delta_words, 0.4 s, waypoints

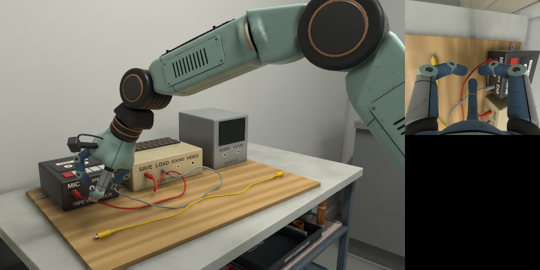R -229 286 689, -50 85 16, -16 -27 95, 23, tips 0 -19 132, 17 10 132, -17 10 133. Base. Camera 1256, 0 24 97, 100 0 0

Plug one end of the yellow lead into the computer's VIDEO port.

R right 13 down 4 near 8 tipnear 1 ccw 24 tipright 3 close 1t500500500i500500500m500500500
